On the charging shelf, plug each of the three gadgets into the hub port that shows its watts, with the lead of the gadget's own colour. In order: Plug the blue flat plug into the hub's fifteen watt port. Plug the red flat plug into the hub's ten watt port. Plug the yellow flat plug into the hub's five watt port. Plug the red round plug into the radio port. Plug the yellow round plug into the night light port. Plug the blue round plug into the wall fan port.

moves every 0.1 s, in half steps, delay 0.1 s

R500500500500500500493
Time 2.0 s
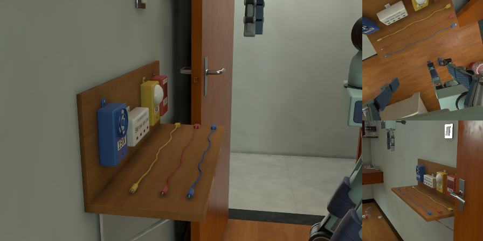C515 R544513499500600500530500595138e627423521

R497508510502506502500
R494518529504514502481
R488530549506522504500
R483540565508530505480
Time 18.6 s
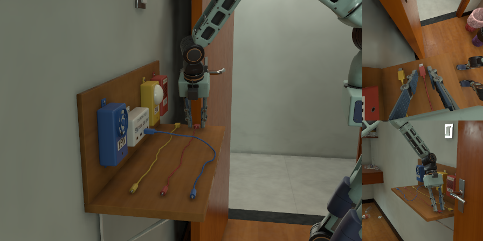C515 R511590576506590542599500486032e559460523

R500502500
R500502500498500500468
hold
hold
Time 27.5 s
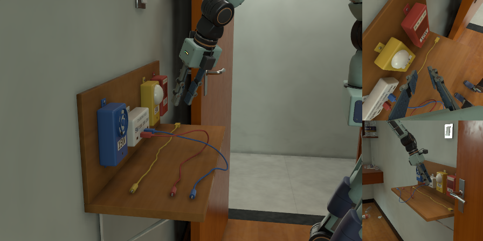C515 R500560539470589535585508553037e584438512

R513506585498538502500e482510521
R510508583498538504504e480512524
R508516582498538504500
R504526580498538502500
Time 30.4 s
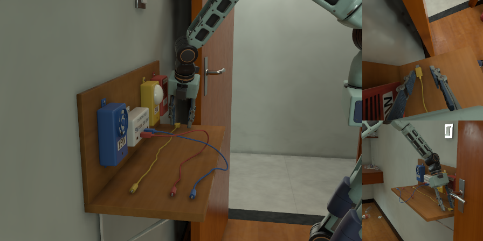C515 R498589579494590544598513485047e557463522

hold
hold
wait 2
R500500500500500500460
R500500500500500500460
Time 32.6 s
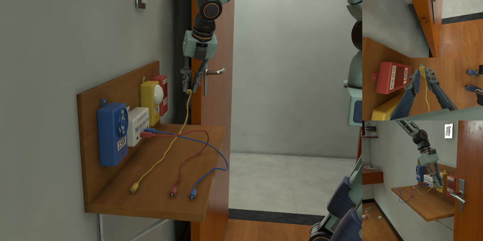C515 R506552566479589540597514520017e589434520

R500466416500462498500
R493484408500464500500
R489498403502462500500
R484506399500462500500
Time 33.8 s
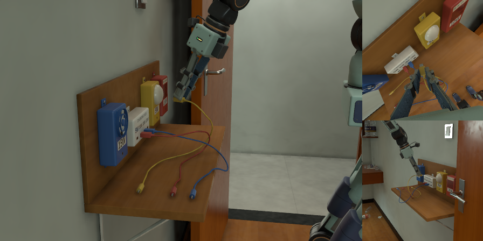C515 R499551505457589514551512585017e595432511

R462552429500462500500
R457562439500462500500
R452564454500466500500
R451556466498474500500
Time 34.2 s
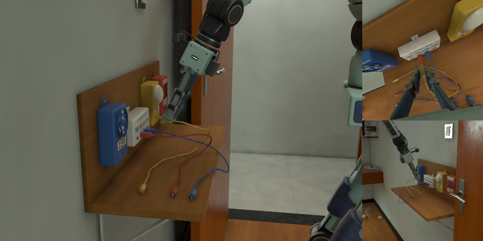C515 R490564487455589500522511597017e580441509

R459536485498486500500
R470516500500494502500e471522516
R484504503e487510511
R492502503e494504502
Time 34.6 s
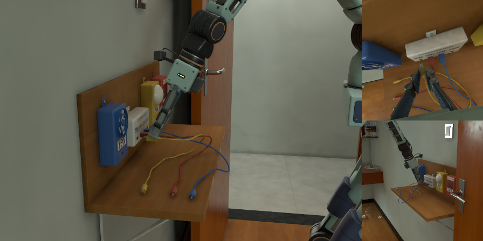C515 R482571484455589496512511599017e572447511

Re498502500
R498500502
hold
hold
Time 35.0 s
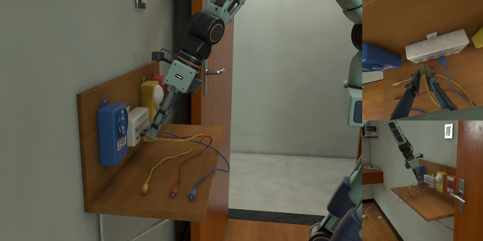C515 R482571485455589496512511599017e572447512

hold
hold
hold
hold
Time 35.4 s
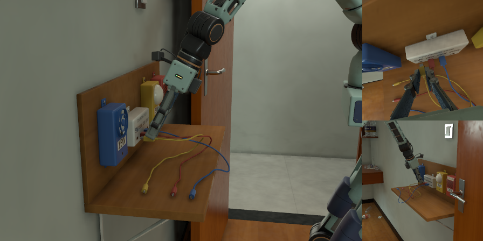C515 R482571485455589496512511599017e572447512

hold
R496500498500500498500
R492500499498500496500
R490502501
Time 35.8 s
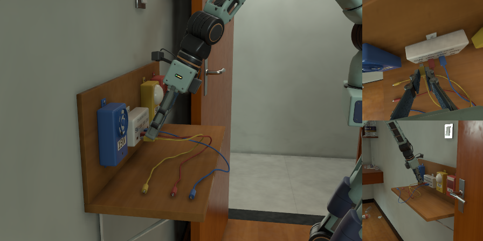C515 R481571485455589496512511599017e572447512

R490502503
R490500501
R488500501
R488500503
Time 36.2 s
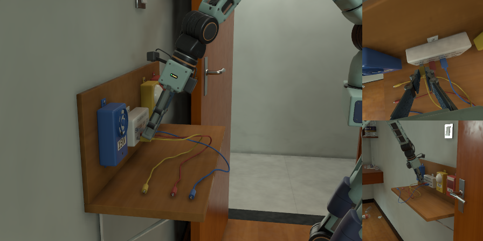C515 R479571485456590495513512599017e570449514

R486500503
R482500503
R480500504
R478500504
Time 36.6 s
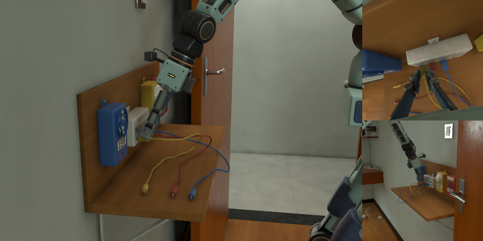C515 R478571485457590495513512599017e568450516

R476498506
R498502500500500500500
R498500500500500504500
hold
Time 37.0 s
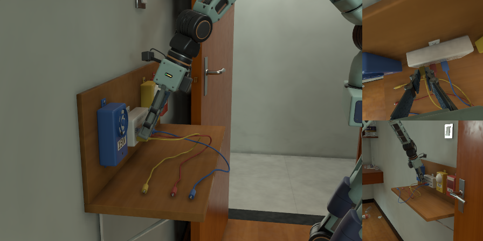C515 R477571485458591495513512598017e568451516

R498500502
hold
hold
R502498502
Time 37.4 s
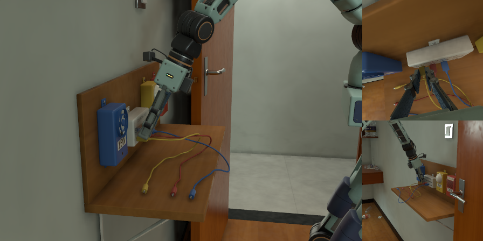C515 R477571485457590495513512598017e569450515

R504498500
hold
hold
R502498502502500502500
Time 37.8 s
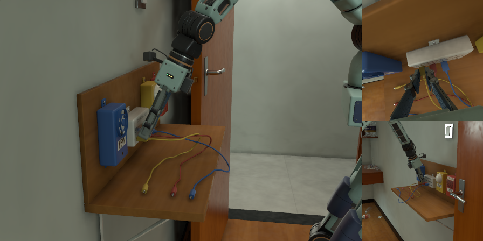C515 R477571485456590495513512599017e569450515

R498498502
R492498503
R488498503
R484498503
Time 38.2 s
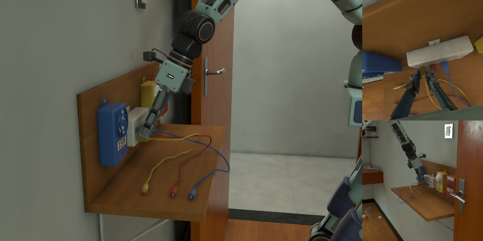C515 R477571485457590495512511599017e568450515

R480498506
R474496506
R470496506
R466496507500500506500
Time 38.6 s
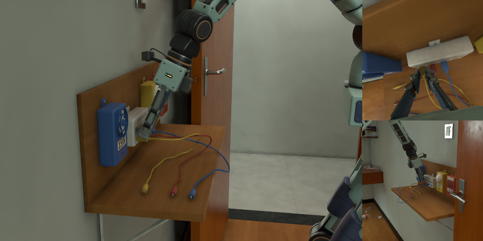C515 R477571485459591496512510599017e567451516

R496504500500500500500
hold
hold
hold
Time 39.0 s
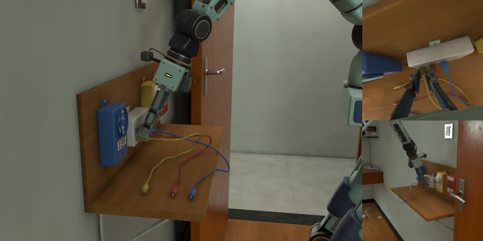C515 R477571485459591496512511599017e568451516

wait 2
R500504500
R502504500
R504502500
hold
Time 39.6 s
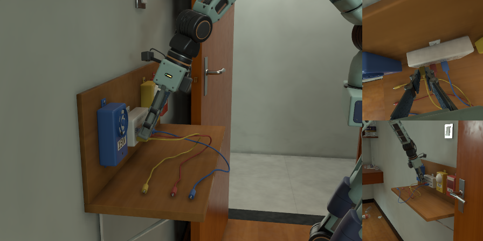C515 R477571485458591496512511599017e568450515

hold
R504502500500500498510
R504502500500500498506
hold
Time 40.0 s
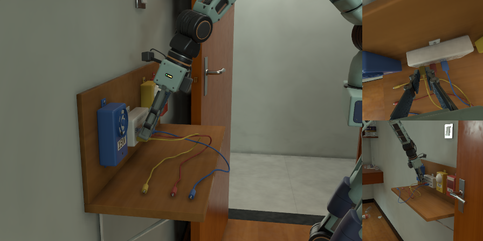C515 R477571485459591495512511599024e568451515

hold
R502492500
R508478497
R515464491500494500500
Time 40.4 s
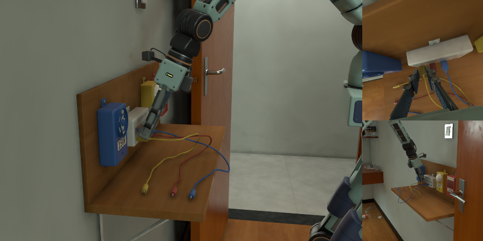C515 R478569485459591495512511599023e569449516

R521460482502482502500
R520466474502472502500
R516480467502466502500
R512492467502464500500
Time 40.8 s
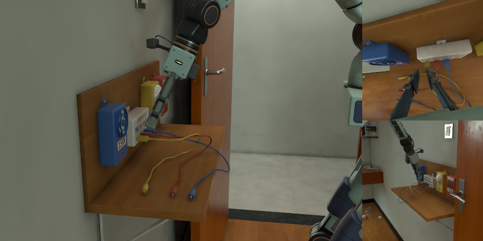C515 R482562479459590489494509599023e573445520

R512496467500464500500
R512496469500464502500
R514496467502464502500
R514496467502464502500
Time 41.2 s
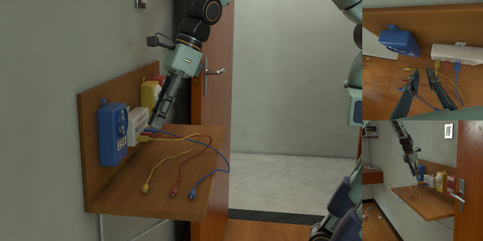C515 R485561472462590479467508594023e572447526

R512498469500464502500
R512504471500462500500
R512506471502464500500
R512508469502464502500
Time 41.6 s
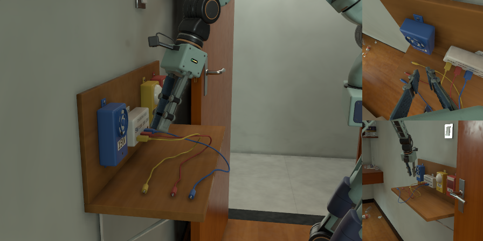C515 R487561467467590472445507584023e569449531

R512512469500464502500
R512518471500464502500
R512520473500464502500
R512522471502462502500e470546524
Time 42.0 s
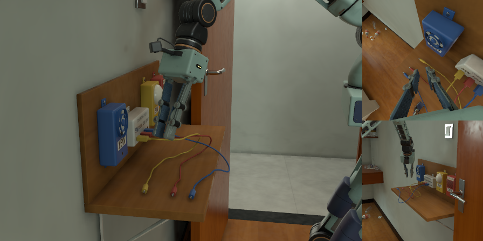C515 R490564459475590464423504563023e563457537

R510528473502464500500
R510532475500464500500
R510534475500464502500
R510536475502464504500
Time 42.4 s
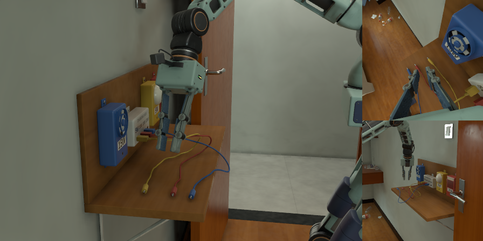C515 R492571454485590459408503540023e556468541

R512536475502464502500
R512538475500466502500
R508546477500466502500
R507546481500474502500
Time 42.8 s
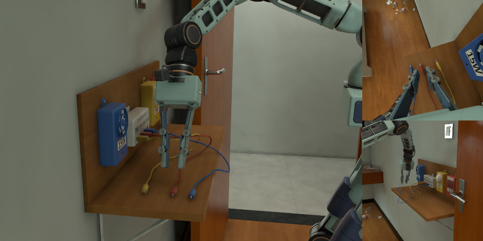C515 R495579449495590458401501514023e551480540

R503538492502488500500
R502526500
R500514502
R500506500
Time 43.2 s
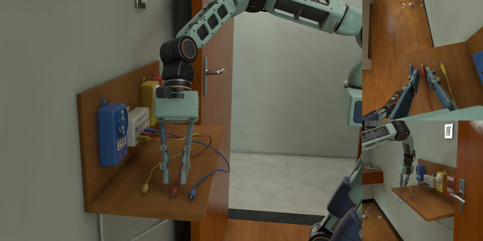C515 R495586448497591458400501509023e549484538

hold
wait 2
R500502498
R498506496498502502500
R498508494498504502500
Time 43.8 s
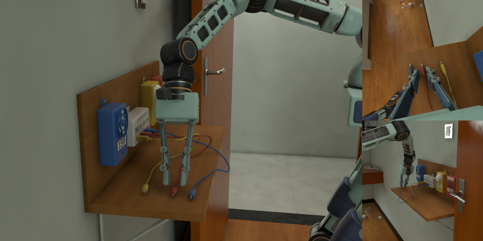C515 R495586447497591458400501509023e548484538

R500510496
R500510498
R500512500
R500510502
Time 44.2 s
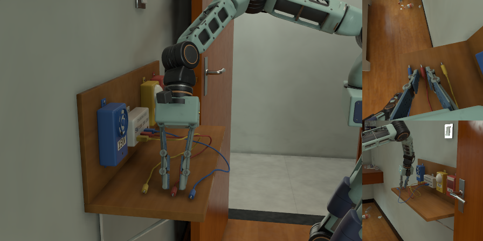C515 R495588447495590458401500511023e548485537

R500510500
R500512500
R500500500
hold
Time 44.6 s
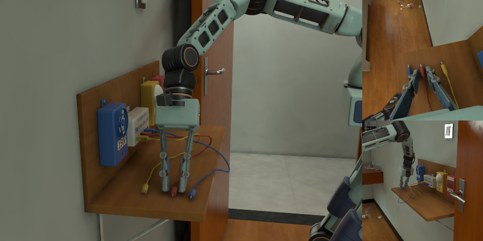C515 R495589447495590457401500511023e548486537

hold
hold
hold
hold
R500500498500500500477
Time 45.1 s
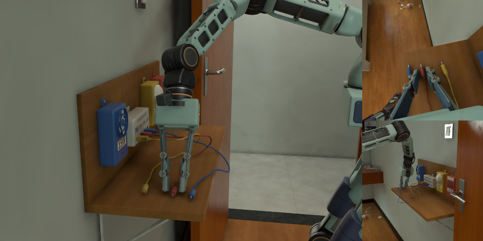C515 R495589447495590458401500511023e548485537

hold
R500500500
hold
hold
